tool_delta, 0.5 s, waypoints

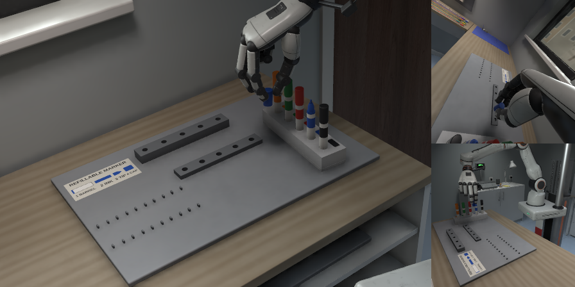R 52 672 1170, -8 100 0, -97 -8 -22, 12, tips 21 48 177, 34 80 178, 9 82 178, -14 58 90, -30 57 81. Base. Camera 858, -5 56 82, 100 9 0

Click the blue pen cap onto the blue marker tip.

R514413481501501500488t502503499i499498499m500499499r500500499l501500500 B500500500
